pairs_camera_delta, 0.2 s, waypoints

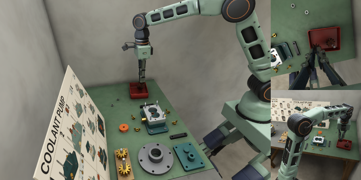R 34 -64 845, 2 85 53, -22 -52 83, 9. Base. Camera 522, -2 -84 -54

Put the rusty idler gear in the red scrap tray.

position x=-2 y=+1 z=+16 rotation rx=+0.5 ry=-0.1 rz=+0.2 grip=-9 | base forward=+0 left=+0 turn_left=+0.0
